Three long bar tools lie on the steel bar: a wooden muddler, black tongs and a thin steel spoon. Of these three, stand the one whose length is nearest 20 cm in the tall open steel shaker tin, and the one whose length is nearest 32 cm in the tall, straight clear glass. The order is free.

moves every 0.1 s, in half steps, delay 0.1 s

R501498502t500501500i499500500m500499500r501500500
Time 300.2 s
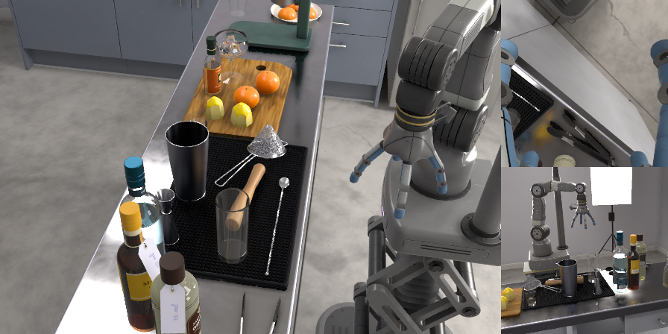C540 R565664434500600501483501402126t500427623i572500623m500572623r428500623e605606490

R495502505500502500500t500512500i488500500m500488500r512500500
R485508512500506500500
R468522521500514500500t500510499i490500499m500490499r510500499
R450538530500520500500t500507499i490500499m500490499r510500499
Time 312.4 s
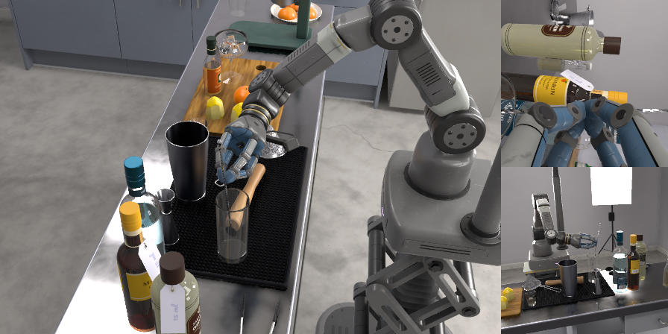C540 R493673447465521409429431512000t500495622i506500623m500506623r494500623e568619497

hold
hold
hold
R502500501
R502506501
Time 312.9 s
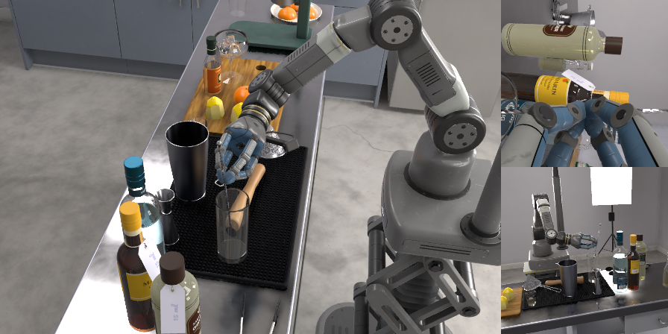C540 R493674447465522409429431511000t500495622i506500623m500506623r494500623e568619497

R502508501
R502506501
R504506501
R504508501
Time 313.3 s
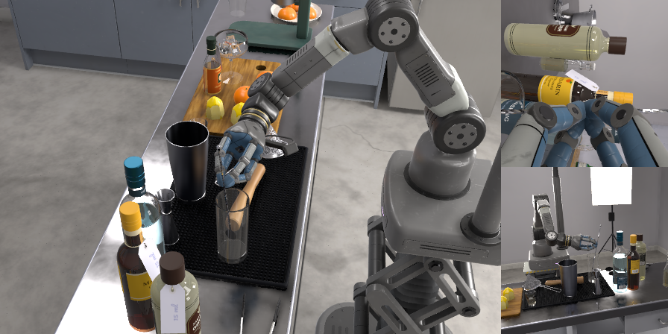C540 R493676447465522409429431511000t500495622i506500623m500506623r494500623e567620497

R502508501
R502508501
R502508501
R502496501t500519486i470500476m500470475r528500477
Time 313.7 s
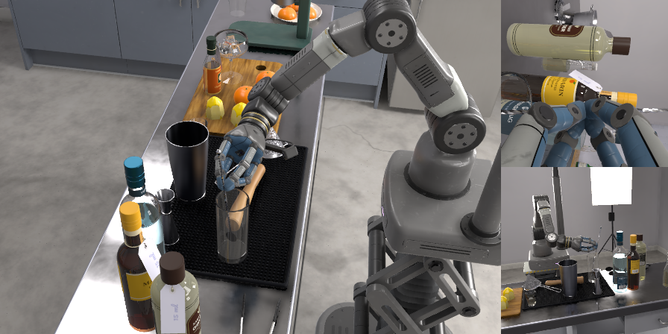C540 R493678446465521409429431512000t500495622i506500623m500506623r494500623e566621497

R503494503t500520485i469500474m500469474r528500476
hold
hold
hold
hold
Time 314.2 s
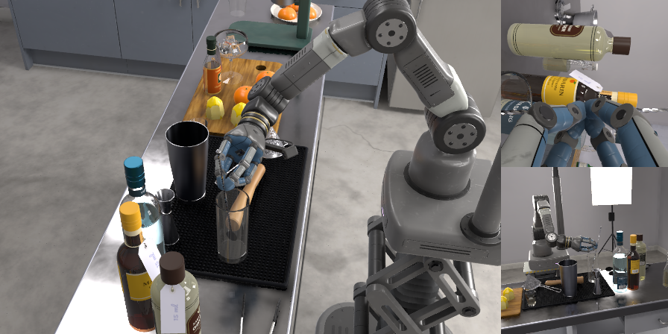C540 R493678446465522409429431511000t500495622i506500623m500506623r494500623e566621497

Rt500519486i471500476m500471476r527500478
Rt500511491i480500485m500480485r518500486
Rt500499498i497500496m500497496r502500497
Rt500492501i507500500m500507500r493500501
Ri508500500m500508500r493500501
Ri507500501m500507501
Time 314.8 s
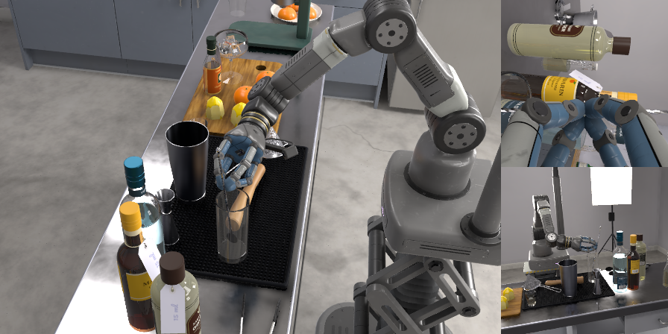C540 R493678447465522409429431511003t500492622i508500622m500508622r492500622e566621497

Ri503500501m500504501
hold
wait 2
R506496507t500492500i508500500m500508500r492500500
R508494514t500487500i513500500m500513500r487500500
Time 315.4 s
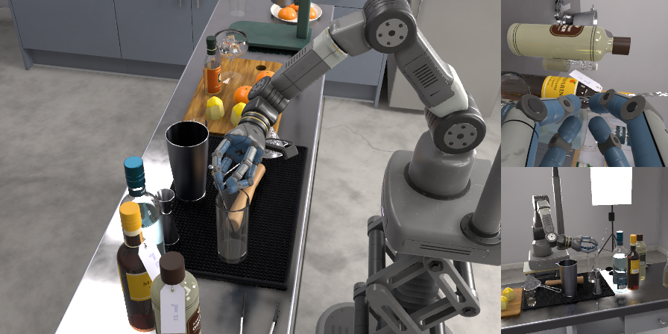C540 R493678446465522409429431511014t500487623i514500623m500514623r487500623e566621497

R514492527m500511500
R519490539502500499500t500497500i504500500m500504500r496500500
R523486554509500495500t500489500i512500500m500512500r488500500
R526486566517500493500t500488500i512500500m500512500r488500500
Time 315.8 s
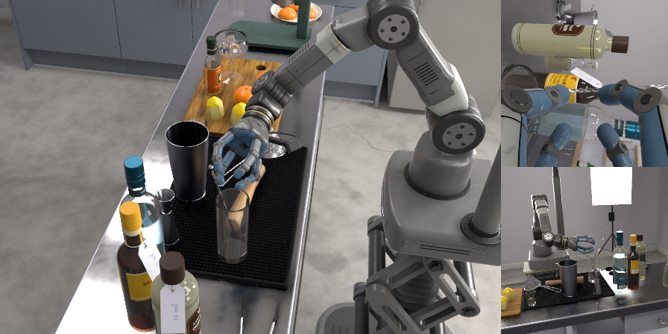C540 R495676452465522409429431511037t500475623i525500623m500525623r476500623e568619499

R525490572528500490500
R526498574540498485500
R525508576547498483500
R520516575551498482500
